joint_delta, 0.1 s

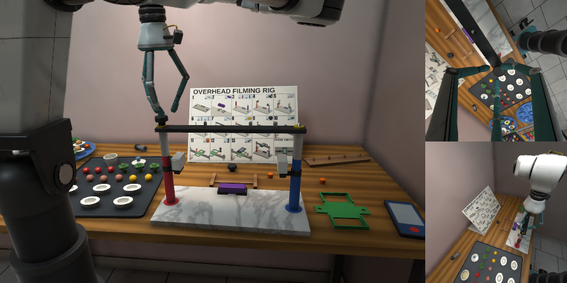R joints 79 52 -74 133 -91 100 145, 307 -139 1089, 0 0 -100, -42 91 0, 34, tips 0 -24 199, 21 7 199, -19 15 199. Torso joints 474. Base. Camera -346 -366 1253, 92 15 -35, 14 -99 -5

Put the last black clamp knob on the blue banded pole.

R495581517464505495290522t500489500i510509500m489504500 B500500500
